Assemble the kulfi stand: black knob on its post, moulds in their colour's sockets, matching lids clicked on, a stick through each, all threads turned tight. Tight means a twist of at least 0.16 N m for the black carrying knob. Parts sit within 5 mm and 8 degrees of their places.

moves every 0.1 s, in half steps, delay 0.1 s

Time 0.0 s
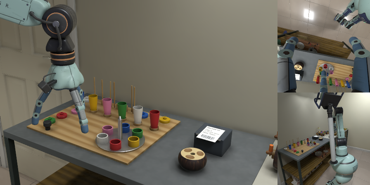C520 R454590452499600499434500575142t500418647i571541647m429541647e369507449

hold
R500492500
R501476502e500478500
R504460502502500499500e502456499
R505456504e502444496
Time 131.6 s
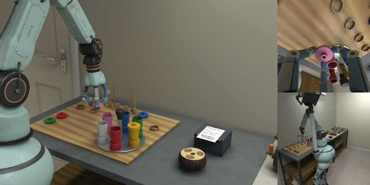C520 R457636586507600494594491468045t500470646i527515646m473516646e420506544

R547490439496494498500
R532504458496496498500
R517506482
hold
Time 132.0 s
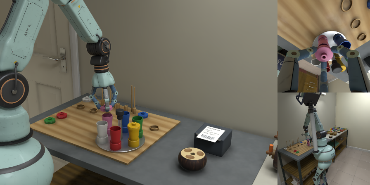C520 R468633572509599492596489474045t500470646i527515646m473516646e423504537

R500500500
hold
R498502501
R496514505499498498500
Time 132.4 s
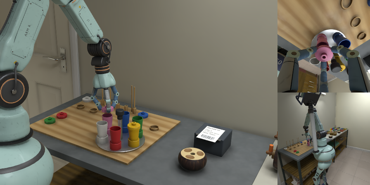C520 R468634572510599491596488474045t500470646i527515646m473516646e423504537

R493526507
R494526506500500500500
R498518501
R500510500
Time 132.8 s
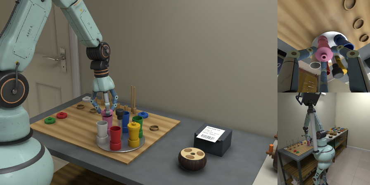C520 R467638573510599491596488474045t500470646i527515646m473516646e425506540

hold
R502502496
R506502494
R504504495
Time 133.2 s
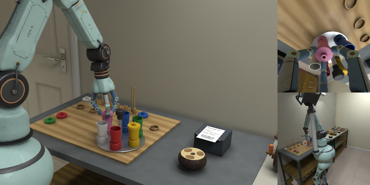C520 R467639572510599491596488474045t500470646i527515646m473516646e425506541

R502506499501500502500
R500508500504500507500
R502506499509500511500
R502506499512500511500
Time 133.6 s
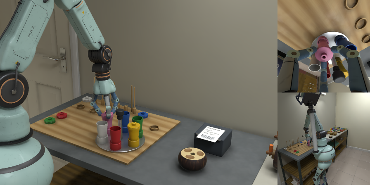C520 R467641572506600494596493474045t500470646i527515646m473516646e427507540

R503506498512500511500
hold
R500502500502500503500
hold
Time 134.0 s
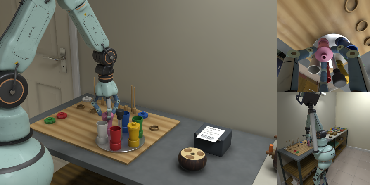C520 R468641572500600500596500474045t500470646i527515646m473516646e429507539

hold
R500504500t500513495i480490491m520489491
R500508500t500522490i470484483m530482483
R500510500t500525488i467482480m533480479
R500514500
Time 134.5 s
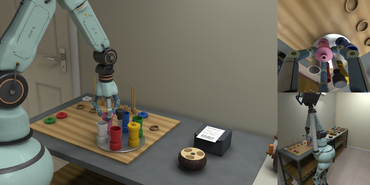C520 R468641572500600500596500474044t500471645i526515645m473516646e429507539

R500518500t500525489m534481480
R500520500m533481480
Rt500526488i468481481m533481481
hold
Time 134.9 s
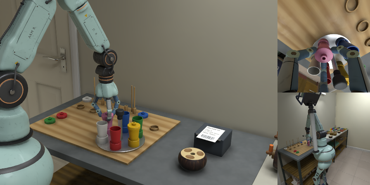C520 R468642572500600500596500474044t500471645i525515645m474515645e430508539

hold
R498510501
R498506501
R500504500
R500504500t500520492i475486488m526485488
Rt500507498i491495497m509495497
Rt500499500i501500500m499500500
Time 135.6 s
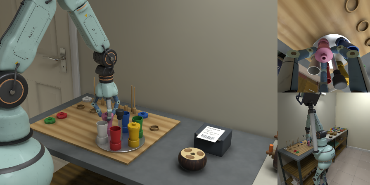C520 R468642572500600500596500474045t500470645i526515645m473516645e430507539

Rt500497500i502501500m498501500
Ri502501500m498501500
hold
R498496501
R497474502
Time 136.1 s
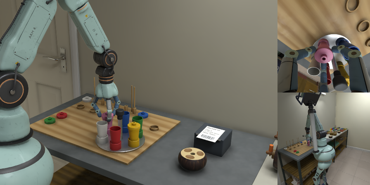C520 R468643572500600500596500474051t500467645i529516645m470517646e430507539

R490456506t500496500i503502500m497502500
R462458527500494500500t500495501i504502501m497502501
R434472549500490500500t500495501i504502501m497502501
R420494563500486500500i503502501
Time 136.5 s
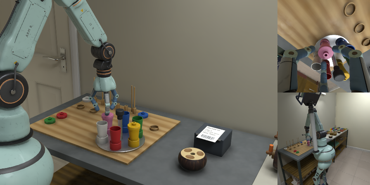C520 R462635576501600500597500477057t500463646i531518646m468518646e422503537

R414514567498484501500
R412524566499482503500
R413528565501482502500
R417532563501482502500
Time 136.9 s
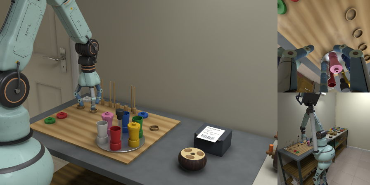C520 R444638591500600499599499489061t500462646i533519646m467519646e416506546

R416532566501482502500
R416532566501482502500
R416534566501482502500
R418536565501482502500
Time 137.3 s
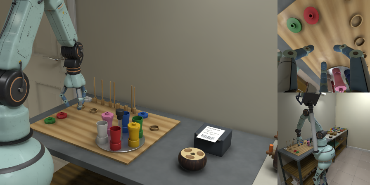C520 R428644603501600499600499501061t500462646i533519646m467519646e412510555

R422534560501484502500
R438530547503486501500
R457526533503490501500
R479514516
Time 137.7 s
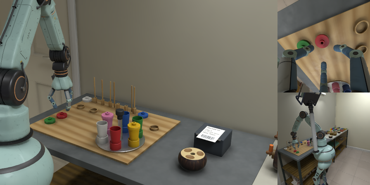C520 R410652617501600499599499514061t500462646i533519646m467519646e404518567

R494504506
hold
hold
R501518497
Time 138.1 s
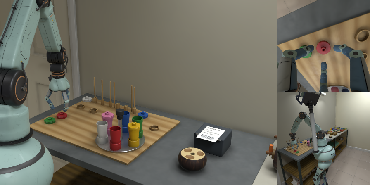C520 R409653618500600500599500515061t500462646i533519646m467519646e404518568

R501534497
R500538500
R500532500
R500524500
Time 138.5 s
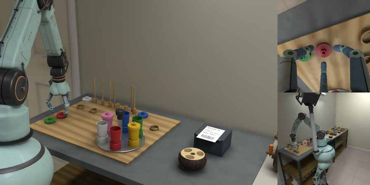C520 R408659618500600500599500515061t500462646i533519646m467519646e405523572

R500516500t500506500i495497500m505497500
R500508500t500512500i490494500m510494500
R500504500t500511500i490494500
Rt500503499i495497499m505497499
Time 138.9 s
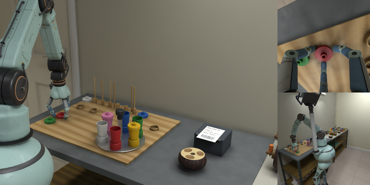C520 R409662618500600500599500515048t500469647i528516647m472516647e405524574

Rt500506497i490494496m510494496
Rt500512495i484491493m517490493
hold
hold
R507480493500496500500
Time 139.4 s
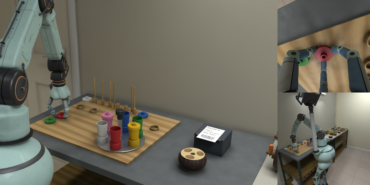C520 R408663618500600500599500515045t500470646i526515646m473515646e405524574

R517460482500492500500
R536450460502488499500
R555450441503484498500
R565454430504482500500
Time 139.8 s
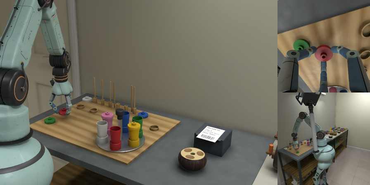C520 R416653610501600502597499524045t500470646i526515646m474515646e408515563

R565460427502482499500
R568462428502482499500
R570464427502482499500
R570468424502482496500
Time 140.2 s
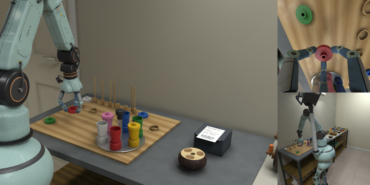C520 R431644594500600505593498537045t500470646i526515646m474515646e413506549

R570468424502480496500
R568468425501480497500
R570468427501482497500
R571466426502482496500
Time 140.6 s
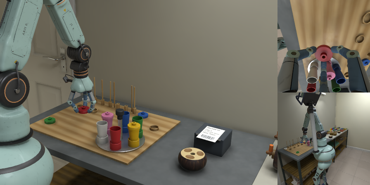C520 R446637577501600507587496550045t500470646i526515646m474515646e416501535

R571466426502482496500
R570468424502482496500
R570470424501482497500
R573474425500482496500
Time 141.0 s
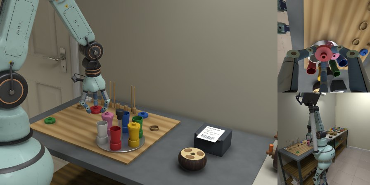C520 R459630563501599510580493560045t500470646i526515646m474515646e416498526

R573480425501480494500
R572496423502482496500
R569512430501484497500i486492494m515490493
R549528450500486496500
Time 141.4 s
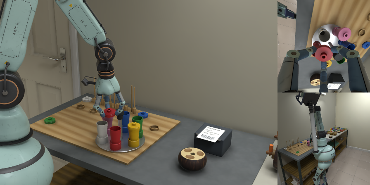C520 R476628544502599513570489571045t500470646i526515646m473515646e422498519

R524536475500490496500
R507526493499494498500
R502510499
hold
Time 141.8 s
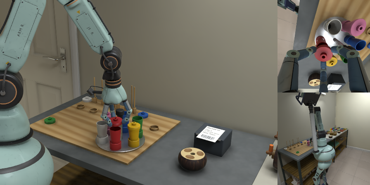C520 R479634541502599513565489575045t500469646i526515646m473514646e427500520

hold
R498512497
R496524493497502499500
R497524495
R500518500
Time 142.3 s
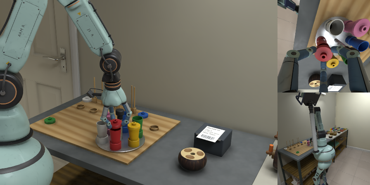C520 R478636540503599512566489574045t500469646i526515646m473514646e429501520

R500510500
R500506500
R500502504
R501502509
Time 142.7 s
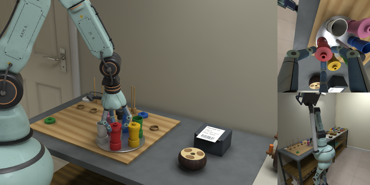C520 R478639540503599512566489574045t500470646i526515646m473514646e431502521

R502504506
R501506502
R500508500493500504500
R500508500486500504500
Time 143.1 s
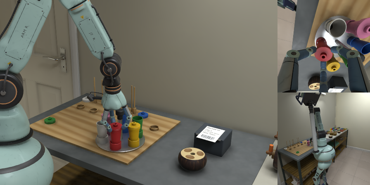C520 R478640541503599512566489574045t500469646i526515646m473514646e432503522

R501508502483500504500
R499506503483500504500
R501504502
Ri487492495
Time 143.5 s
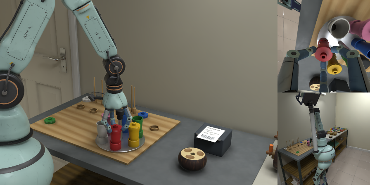C520 R478641541499600499566501575045t500469646i526515645m473514646e434505526

hold
hold
R500504500t500520492i478487490m524486487
R500508500t500527488i469482483m533481480
R500512500t500528487i469482482m533481480
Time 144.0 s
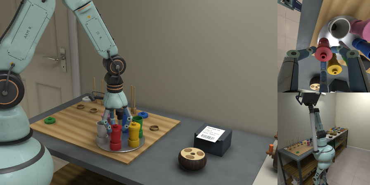C520 R478641541500600499566501575044t500470646i526514645m474514645e434505526

R500516500
R500518500i468482482m532480480
R500520500t500526488i467482481m533481480
hold
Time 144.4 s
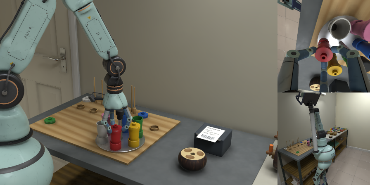C520 R478642541500600499566501575044t500471645i526514645m475516645e435505526

R502518499
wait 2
R502512499
R502508499
R500506500
R500504500t500520492i474486487m525484487
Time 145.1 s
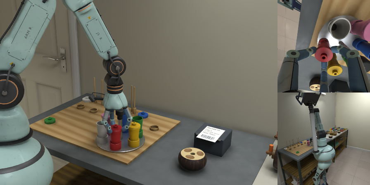C520 R478642541499600499566501575044t500471645i526514645m475516645e435505526

Rt500507498i490495497m509494497
Rt500499500i501500500m499501500
Rt500497500i502501500m498502500
Rt500497500i502501500m498502500
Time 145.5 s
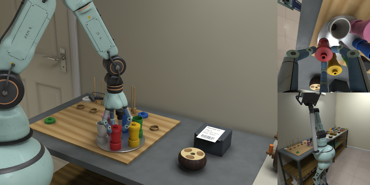C520 R478642541500600499566501575047t500469645i528515646m473517646e434505526

hold
R500496500
R497478499
R492460505t500497500i503502500m496501500
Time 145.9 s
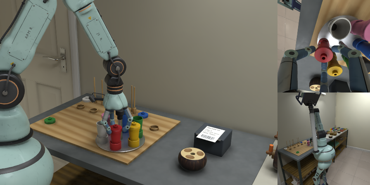C520 R478641541499600499566501575051t500466646i529516646m472518646e433504525

R466458524t500496501i504503501m495501501
R439466546t500496501m496501501
R425484557i502502501
R418500562m499501500
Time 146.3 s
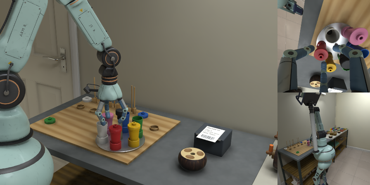C520 R470633548500600499566501575059t500462646i533518646m467519646e422500525

R418510562t500499500
R418514562
R417518563m499500500
R418520562
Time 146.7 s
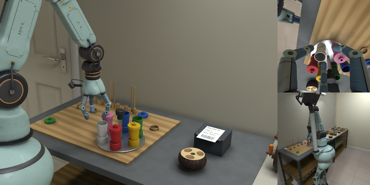C520 R454635560500600499566501575061t500461646i533519647m467520646e417499529

R418522562
R418522562
R418520562
R421520562
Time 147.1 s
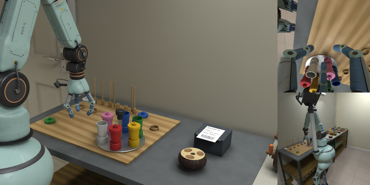C520 R437639574501600499566501575062t500461646i533519647m466519646e413501537

R420522563
R418522562
R418522562
R421524562
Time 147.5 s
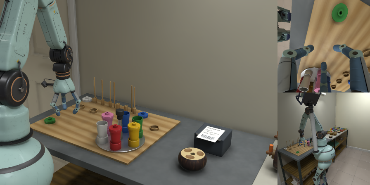C520 R417644589501600499566500575062t500461646i533519647m466519646e406505550

R422530560
R427534556
R444530543
R464524525
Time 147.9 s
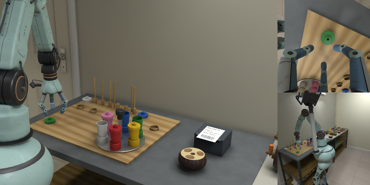C520 R401650601501600499566500575062t500461646i533519647m466519646e400511561

R483512511
R495504503
R500500500503500501500
hold
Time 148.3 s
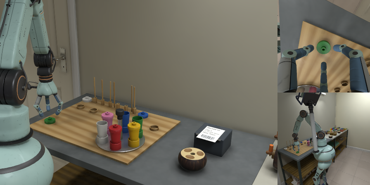C520 R398653604500600499566500575062t500461646i533519647m466519646e399513562

hold
R500518500
R500536500
R501538502
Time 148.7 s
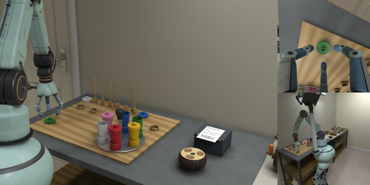C520 R398655603500600500566500575062t500461646i533519647m466519646e399515565

R501532502
R500524500
R499516498t500506500i494497500m505497500
Rt500512500i489494500m510494500
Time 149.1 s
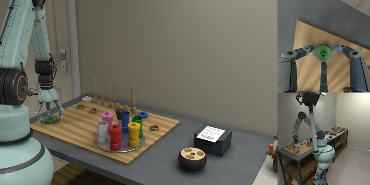C520 R398661604500600500566500575062t500461646i533519647m466519646e399518569

R500504500t500511500m510494500
Rt500503499i496498498m504498499
Rt500506497i491495496m509495496
Rt500511495i485491493m515492493
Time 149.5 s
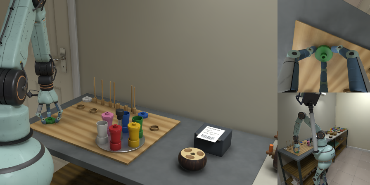C520 R398662604500600500566500575047t500469647i527515647m472516647e399519569

Rt500512496i484491494m516491494
Rm515491494
hold
R502498499
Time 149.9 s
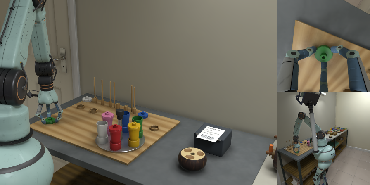C520 R398663604500600500566500575045t500470646i526515646m473516646e399519569

R513482494
R528466489499500503500
R555456482
R579454471499500503500
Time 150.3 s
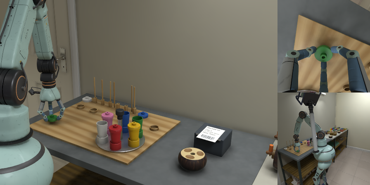C520 R404656601499600500566501575045t500469646i526515646m473516646e403514564

R590454466
R593456467497500502500
R593458467497500502500
R593458467
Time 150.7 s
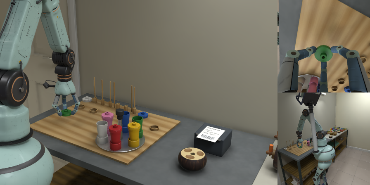C520 R422648595497600499566503575045t500469646i526515646m473516646e410509555

R594458466498500501500
R594460466498500504500
R595460467
R593460467498500501500
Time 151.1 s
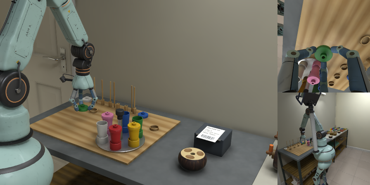C520 R445637586494600499566505575045t500469646i526515646m473516646e419505543

R593458467498500501500
R595458467497500502500
R594460468
R593462467498500501500
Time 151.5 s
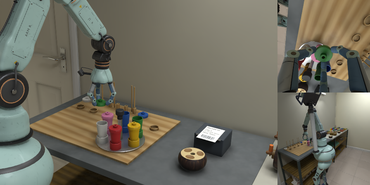C520 R463629579492600498566507575045t500469646i526515646m473516646e423504538

R593464467498500501500i485491494m514490494
R594466466498500501500
R597478466497500502500
R597494466
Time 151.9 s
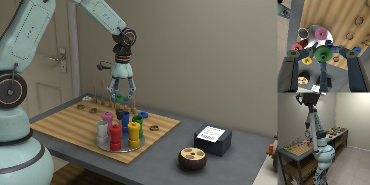C520 R486621571489599497566510575045t500469646i526514646m473515646e433507534

R588524470498500501500
R572552475499500503500
R544562486
R516550495
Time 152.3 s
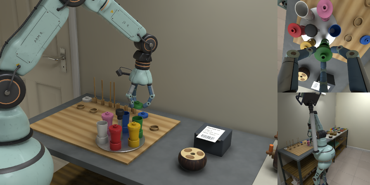C520 R501630565487599496565512575045t500469646i526514646m473515646e446516536

R502528499499500498500
hold
hold
hold
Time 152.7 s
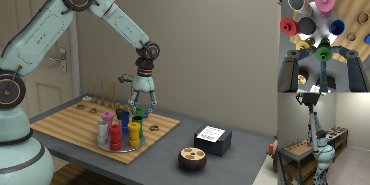C520 R501634565487599496565512575045t500469646i526514646m473515646e448517536

R497514502
R496526505
R496524505
R498516501
